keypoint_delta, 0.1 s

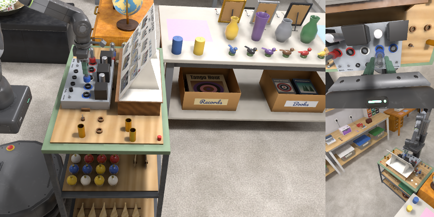R -289 897 1204, 0 100 0, 5 0 -100, 29. Base. Camera 1068, 5 68 73, 100 -7 0

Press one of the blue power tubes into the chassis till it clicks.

R500508501500500487499500513 B500500500
